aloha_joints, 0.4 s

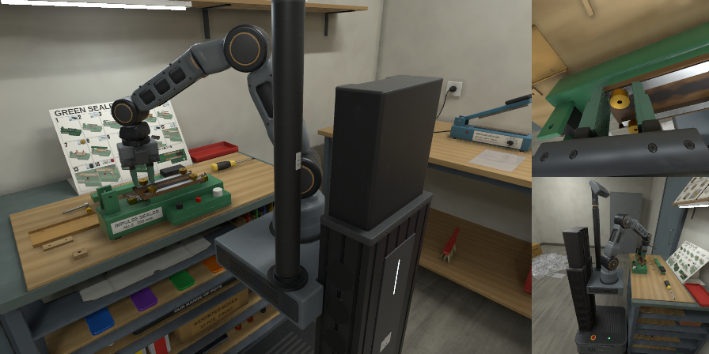R joints -40 15 105 0 59 53, 388 272 119, 0 1 -100, -24 -97 -1, 31. Torso joints 430. Base. Camera -452 576 467, 68 -62 -39, -68 -74 -2
[-0.691, 0.265, 1.838, 0.006, 1.036, 0.926, 0.32, 0.430, 0.000, 0.000, 0.000]

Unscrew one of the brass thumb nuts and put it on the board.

[-0.691, 0.264, 1.840, 0.005, 1.033, 1.122, 0.14, 0.430, 0.000, 0.000, 0.000]
